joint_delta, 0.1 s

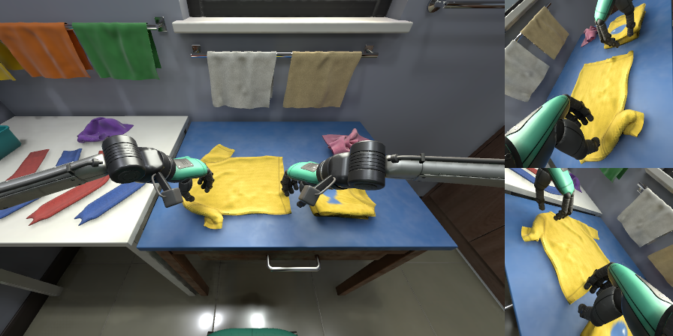R joints 114 60 -115 128 57 -46 48, 465 -113 819, -1 0 -100, 84 55 -1, 28, tips 15 25 125, 21 69 126, 4 69 126, -13 69 121, -28 71 110. L joints 77 66 -76 125 60 -56 20, 481 145 818, 6 8 -100, -74 67 1, 31, tips 15 -23 124, 21 -69 125, 4 -69 125, -13 -70 122, -28 -72 109. Torso joints 173. Base. Head 0 33. Camera 182 0 1217, 70 0 -71, 0 -100 0

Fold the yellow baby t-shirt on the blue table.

R498499498495508511479499t500500500i500500500m500499500r500500500l500500500 L500506498513528513438493t500498500i500501500m500501500r500500500l500500500 B500500500
